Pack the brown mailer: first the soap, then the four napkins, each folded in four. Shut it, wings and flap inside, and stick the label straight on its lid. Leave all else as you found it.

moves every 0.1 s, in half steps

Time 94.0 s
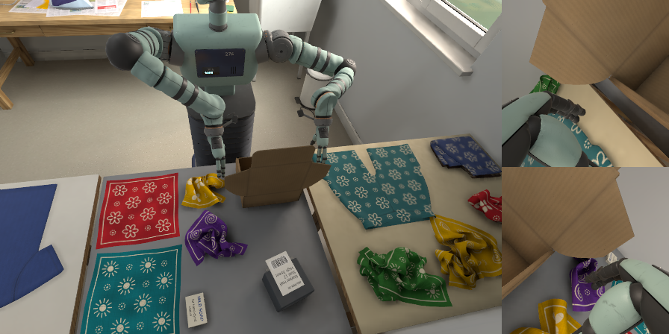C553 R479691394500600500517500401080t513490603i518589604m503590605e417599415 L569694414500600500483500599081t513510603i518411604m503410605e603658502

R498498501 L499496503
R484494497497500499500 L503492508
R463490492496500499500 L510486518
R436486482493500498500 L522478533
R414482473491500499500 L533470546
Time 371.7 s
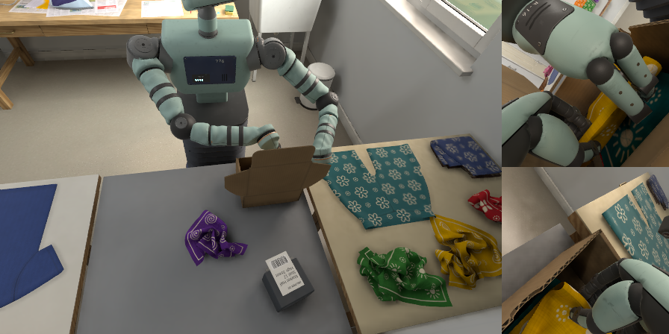C553 R533716409482597483596521518000t513534603i518547604m503547604e446666414 L536716391482597483596520517000t513467603i518454604m503455605e584676470

hold
R499498503
R499498503501500496500t500500499i500501500m500502500e499494496 L501498502501500497500t500499500i499499500m500498500
Rt500492501i500507501m500507501e495490491 L501498502501500496500t500508501i500492501m500491501
R498496501501500496500t499488502i500510501m500510501 L501496502501500496500t500513501i500488501m500487500
R499496503501500496500t499488502i500509501m500509501e495494493 L501496502501500496500
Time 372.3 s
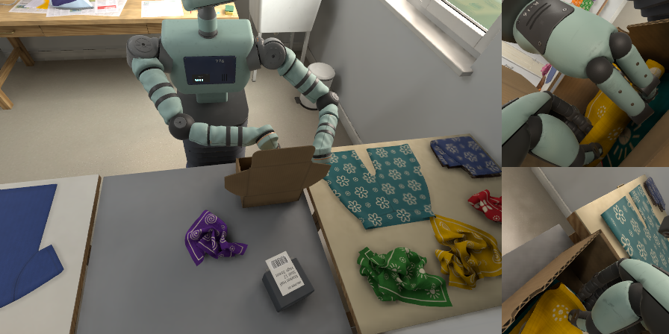C553 R533717409485597484597518518011t513529604i518552605m503552605e445665413 L536717392485597484597518517012t513472604i518448605m503448605e584676470

R499496503500500494500e495490493 L501496502500500494500t500508501m500494500
Re495490493 L501496502500500494500
R499496503501500496500 L499496503501500496500
R499498503501500496500e496494495 L499498503501500496500
R498496501501500496500e496490495 L501496502501500496500
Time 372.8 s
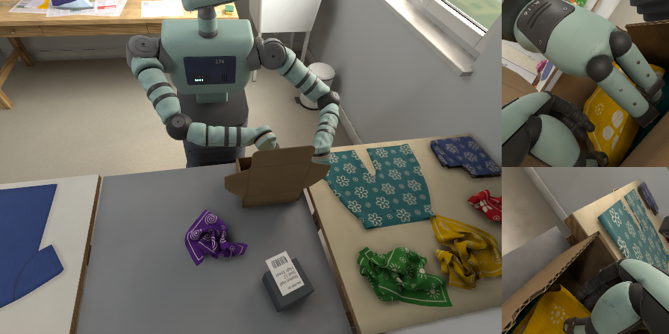C553 R534717409489598484597514518024t512521605i518557606m503558606e443662411 L537717392489598484598513517026t513480605i518442605m503442605e585674469

Re499494496
hold
hold
hold
R501488504502500493500 L501488502500500494500
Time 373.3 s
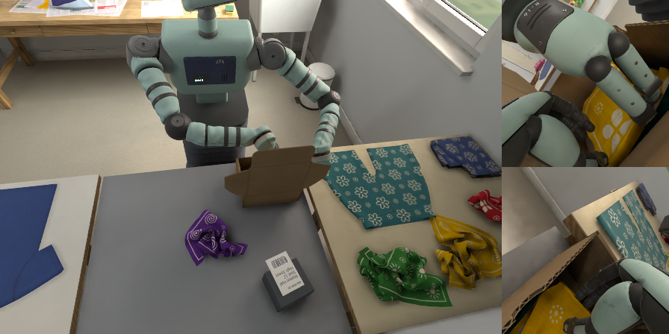C553 R534717409490598484598513518024t512521605i518557606m503558606e443662410 L537717392490598484598512517026t513480605i518442605m503442605e585674469

R503476503502500489500 L505478502502500489500
R501464504502500487500 L510464505502500487500
R498456505502500487500 L513454506502500487500
R491454505500500489500 L512454509502500489500
R487456507500500494500 L510456509
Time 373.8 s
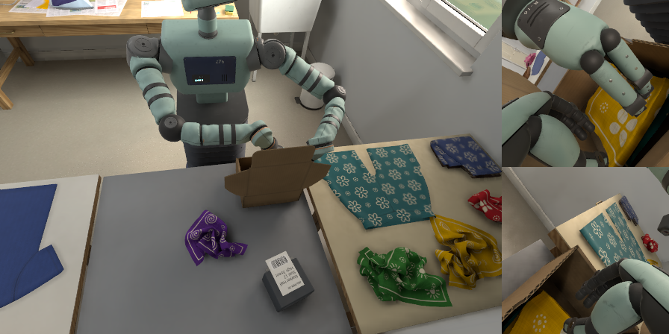C553 R534708410501599486598502518024t512521605i518557606m503558606e438660407 L541708393502599486598501517026t513480605i518442605m503442605e589666468

R481460507501500497500 L505458509
R476462504 L505462507
R469464502 L503464508
R460468499 L500466506
R453472498 L499470504
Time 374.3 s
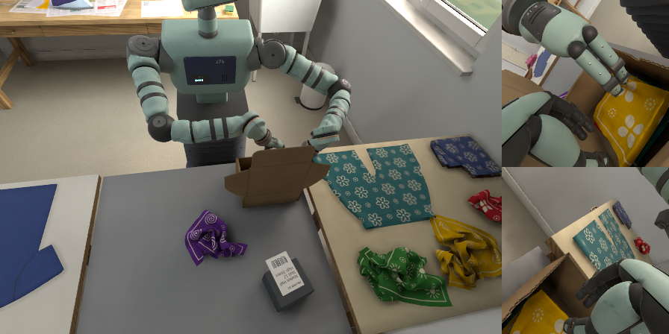C553 R529699410502599486598500518024t512521605i518557606m503558606e431656402 L542699394502599486598500517026t513480605i518442605m503442605e591660469

R451474498 L498474505
R455480499500500500500 L498480505499500498500
R466486499 L499486503
R481492500
hold
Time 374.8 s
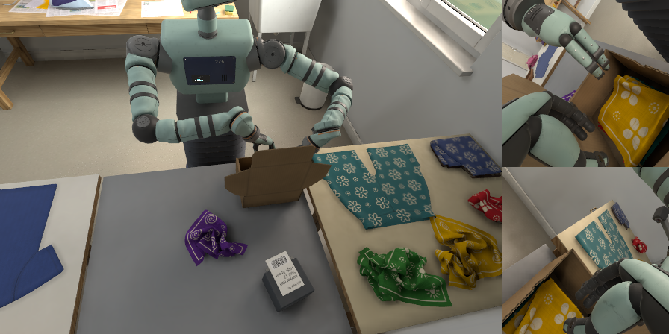C553 R518694409503599486598500518024t512521605i518557606m503558606e422654399 L542694395503599486598500517026t513480605i518442605m503442605e592657469

hold
hold
R487496498502506499500i500501500 L493496505501492502500t500501500i500499500m500499500
R475496494502512499500 L487494507501484502500
R464496489502516499500 L484492508503476501500
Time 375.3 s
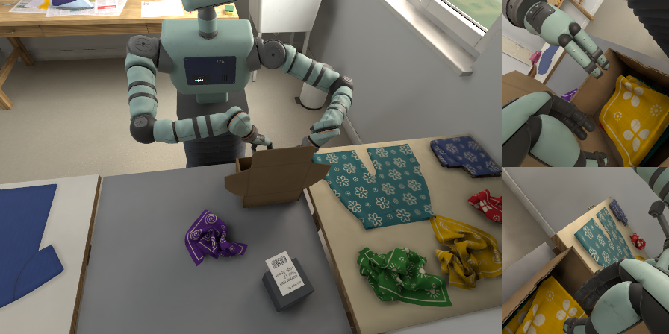C553 R515694408502599487599500513024t512521605i518558606m503558606e419654398 L542694395502599487597501523027t513481605i518441605m503441605e593657470

R456496488504520499500 L479492507503468503500e502500512
R450496486504524499500 L477492508503466503500e502502512
R450496486504524499500 L478492510503466503500
R452496485504524499500 L478494510503466503500
R452496485504524501500 L478494510503464503500
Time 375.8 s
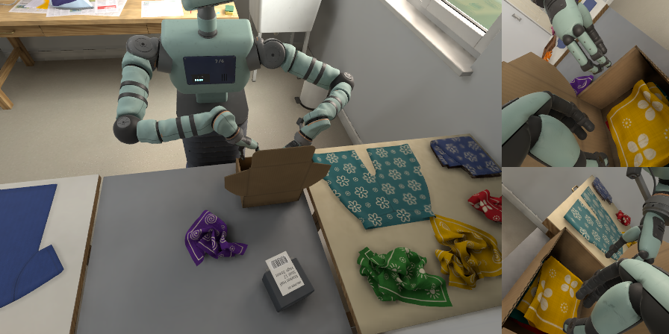C553 R503694404501600490600498492024t512521605i518558606m503558606e407654397 L536693397503600491585502552028t513481605i518441605m503441605e594655473

R452496485504522501500 L478494510501464504500
R452496485504522499500 L478492510501466504500
R450496486504524499500 L478492510503466503500
R450496486504524501500 L478492510503466503500
R452496485504524501500 L478494510503466503500
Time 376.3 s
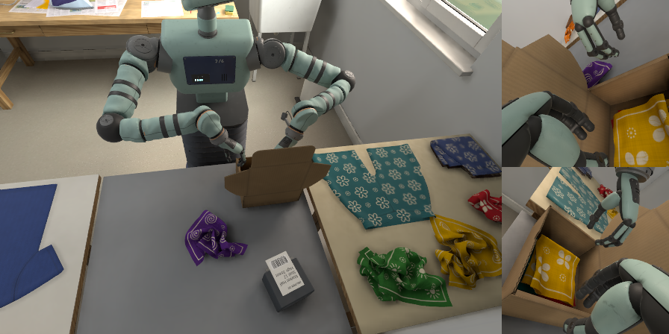C553 R490693399500600494595498470024t512521605i518558606m503558606e395654398 L531692400503600495563502577028t513481605i518441605m503441605e594653474

R452496485504522499500 L478494510505466502500
R452496485504522499500 L480492509505466502500
R450496486504524501500 L478492510503464503500
R450496486504524501500 L478494510503464503500
R453496487504522499500 L480494509503466501500
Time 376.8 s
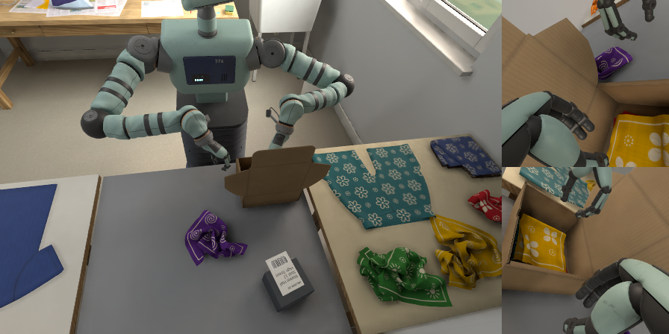C553 R477693395500600499586499449024t512521605i518558606m503558606e383652400 L525691402501600499535501594028t513481605i518441605m503441605e592655468

R463496490502518499500 L484494508503474501500
R474496492502514499500 L487494507501480502500
R486498496 L493496505
hold
hold
hold
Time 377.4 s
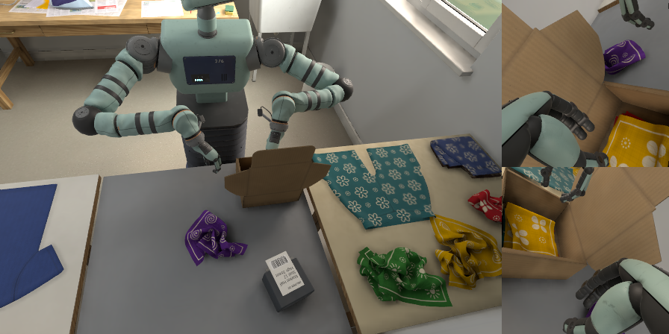C553 R471693393500600500581500441024t512521605i518558606m503558606e378652402 L523690403500600500520500598028t513481605i518441605m503441605e591656465

hold
hold
B501493504
B502481510
R492496501500500500500 B504468516
B506458521
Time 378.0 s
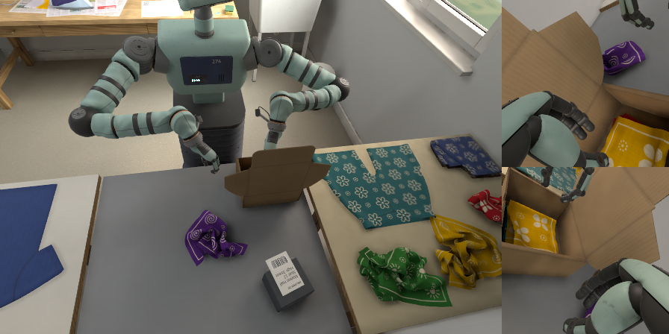C553 R470693392500600500582500443024t512521605i518558606m503558606e373651397 L521691403500600500518500598028t513481605i518441605m503441605e584656465

R489498498 L487494498 B507449526
B508442529
B508439531
B508440531
B508443529
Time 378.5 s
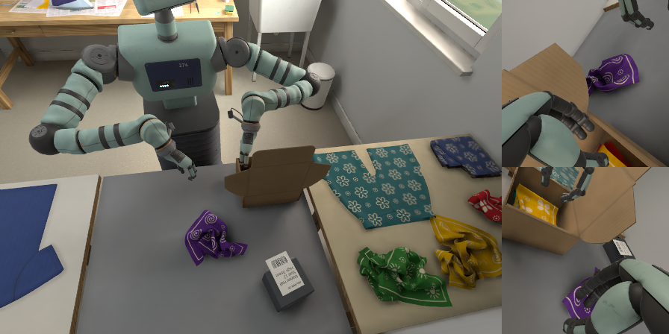C553 R450693383500600500587500451024t512521605i518558606m503558606e355651378 L500690400500600500508500600028t513481605i518441605m503441605e557656470

B507449525
B506457521
B504468516
B502481510
hold
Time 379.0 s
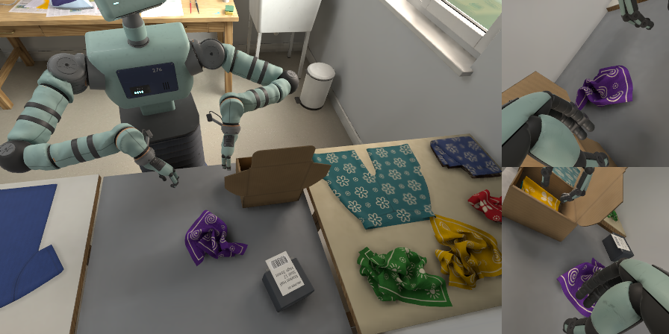C553 R436693375501600500591500459024t512521605i518558606m503558606e344651365 L484690396501600500499500600028t513481605i518441605m503441605e539655471

hold
hold
hold
hold
hold
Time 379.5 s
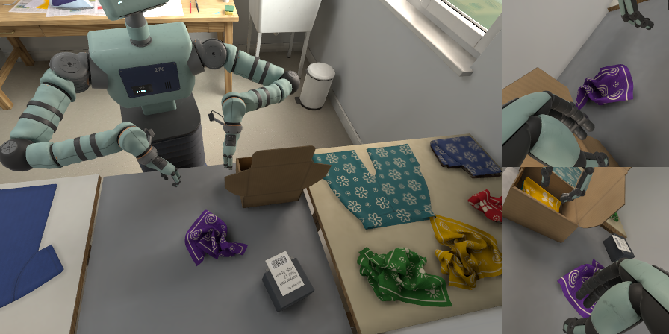C553 R438693376500600500591500459024t512521605i518558606m503558606e344651365 L486691397500600500499500600028t513481605i518441605m503441605e539656471

hold
hold
hold
hold
R504504486500502500500
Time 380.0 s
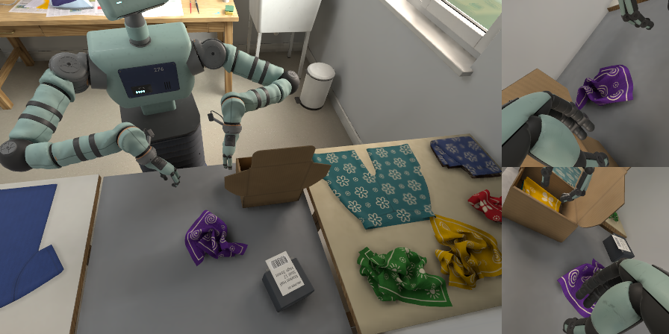C553 R437693376500600500591500459024t512521605i518558606m503558606e344651365 L485690396500600500499500600028t513481605i518441605m503441605e539656471

R510514467500506500500
R518524449500510500500
R526530434500514500500
R527532427499514498500
R527532425497514499500
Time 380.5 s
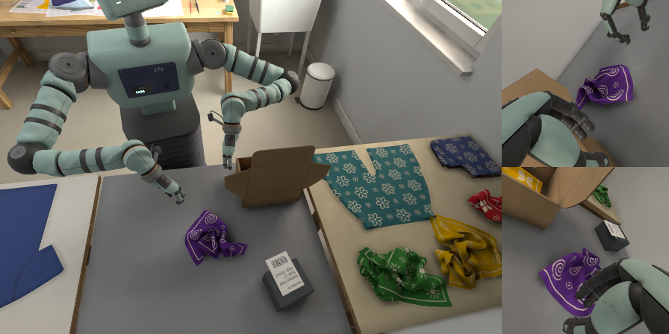C553 R443700361500600501587501451024t512521605i518558606m503558606e348656365 L485690396500600500499500600028t513481605i518441605m503441605e539656471

R527532427497514499500
R527532427499514498500
R527532427497514499500
R527532427497516499500
R527532427497516499500
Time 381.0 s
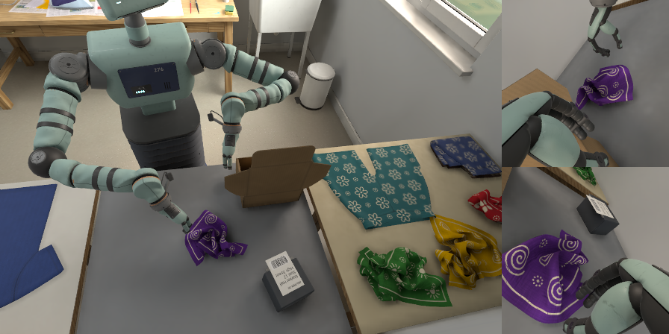C553 R451710340500600501579501439024t512521605i518558606m503558606e359660366 L485690396500600500499500600028t513481605i518441605m503441605e539655471

R526530429497514499500
R520524442497510499500
R513516459497508499500
R505506479
R500500494
